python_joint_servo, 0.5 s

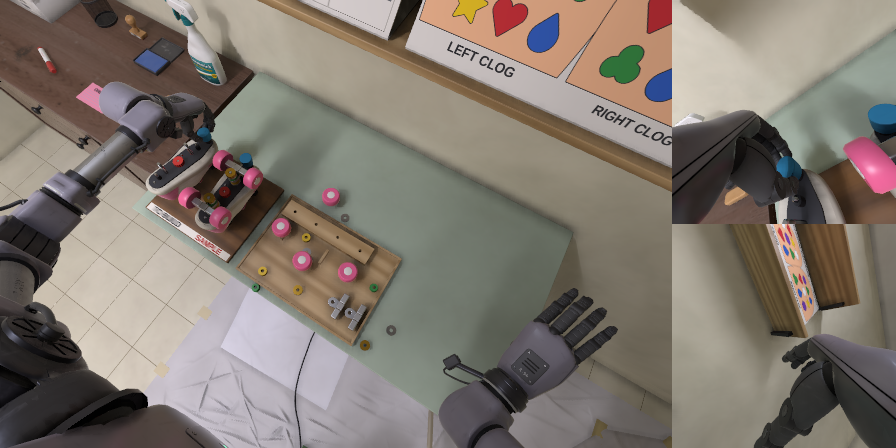R joints -26 0 136 123 21 -151, 443 -255 299, 75 -49 -44, 58 16 80, 96, tips 15 -12 123, 26 105 124, 5 106 125, -16 106 122, -40 102 103. L joints -3 54 86 53 -48 3, 464 603 162, 0 0 -100, -100 -10 0, 23, tips 15 -26 124, 22 -65 125, 5 -63 125, -12 -42 56, -27 -39 52. Torso joints 602. Base. Head 33 69. Camera 207 30 869, 30 20 -93, 54 -84 0
right.servo_j([-0.461, 0.008, 2.373, 2.155, 0.365, -2.635])
right.gripper.move(0.096)
right.move_thumb(0.015, -0.012, 0.123)
right.move_index(0.026, 0.105, 0.124)
right.move_middle(0.005, 0.106, 0.125)
right.move_ring(-0.016, 0.106, 0.122)
right.move_little(-0.040, 0.102, 0.103)
left.servo_j([-0.057, 0.951, 1.501, 0.926, -0.831, 0.052])
left.gripper.move(0.023)
left.move_thumb(0.015, -0.026, 0.124)
left.move_index(0.022, -0.065, 0.125)
left.move_middle(0.005, -0.063, 0.125)
left.move_ring(-0.012, -0.042, 0.056)
left.move_little(-0.027, -0.039, 0.052)
torso.move(0.602)
base.move(0.000, 0.000, 0.000)
head.move(0.575, 1.201)

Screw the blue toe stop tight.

right.servo_j([-0.460, 0.007, 2.373, 2.154, 0.365, -2.636])
left.servo_j([-0.014, 0.979, 1.438, 1.146, -0.851, -0.253])
left.gripper.move(0.008)
left.move_thumb(0.016, -0.042, 0.120)
left.move_index(0.021, -0.057, 0.123)
left.move_middle(0.005, -0.057, 0.122)
left.move_ring(-0.012, -0.043, 0.056)
left.move_little(-0.027, -0.040, 0.051)
head.move(0.572, 1.200)
